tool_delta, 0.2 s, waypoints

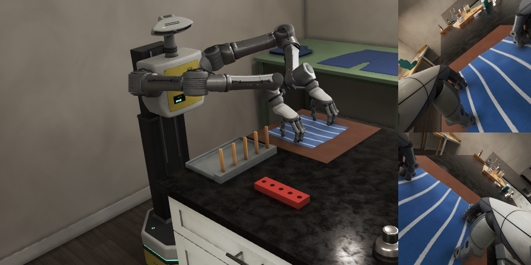R 307 856 1816, 1 100 -2, 64 -2 -77, 71, tips 11 5 134, 25 91 136, 6 92 135, -11 91 131. L 467 856 1951, 1 100 -2, -64 2 77, 70, tips 11 -6 134, 25 -91 135, 6 -93 135, -11 -90 131. Base. Camera 1791, -4 40 91, 99 11 0

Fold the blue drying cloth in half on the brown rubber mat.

R500505504500500500485t500502500i500497500m500497500r500496500 L500495504501500500481t501485500i499505500m500501500r500501500 B500500500
